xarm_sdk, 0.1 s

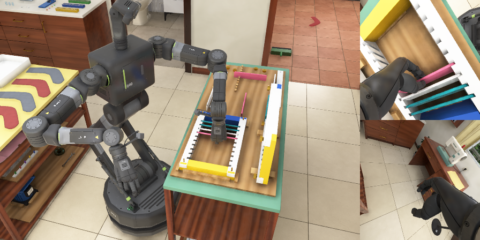R 455 -391 140, 0 0 -100, 93 -37 0, 50, tips 15 14 124, 24 79 126, 6 80 126, -10 40 66, -21 39 59. L 472 159 44, -31 61 -73, -38 62 68, 2, tips 16 -37 125, 25 -53 126, 7 -54 125, -10 -43 56, -22 -42 51. Base. Camera 1189 -896 1171, -53 57 -63, 75 66 -3
right.set_servo_cartesian([455.1, -390.5, 139.7, 180.0, -0.1, 68.0])
right.set_gripper_position(446)
right.move_thumb(15.1, 14.3, 124.5)
right.move_index(24.1, 79.3, 125.9)
right.move_middle(6.5, 80.0, 125.8)
right.move_ring(-10.1, 40.2, 66.0)
right.move_little(-21.1, 39.4, 59.3)
left.set_servo_cartesian([472.3, 159.2, 43.7, 137.0, 2.3, -150.6])
left.set_gripper_position(17)
left.move_thumb(15.7, -36.6, 124.5)
left.move_index(24.7, -52.7, 126.0)
left.move_middle(7.0, -54.5, 125.2)
left.move_ring(-10.3, -42.9, 55.6)
left.move_little(-22.0, -41.7, 50.8)
base.move(0.0, 0.0, 0.0)

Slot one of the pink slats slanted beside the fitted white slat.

right.set_servo_cartesian([455.0, -390.6, 139.7, 180.0, -0.1, 68.0])
right.set_gripper_position(444)
right.move_thumb(14.9, 14.1, 124.5)
right.move_index(24.2, 79.2, 125.9)
right.move_middle(6.4, 80.2, 125.8)
right.move_ring(-10.2, 40.2, 65.8)
right.move_little(-20.8, 39.4, 59.3)
left.set_servo_cartesian([474.1, 159.9, 43.7, 137.1, 2.3, -150.6])
left.set_gripper_position(0)
left.move_thumb(19.2, -53.9, 118.4)
left.move_index(21.8, -43.2, 122.3)
left.move_middle(6.0, -47.1, 121.5)
left.move_ring(-10.7, -42.4, 56.1)
left.move_little(-21.2, -40.9, 51.3)
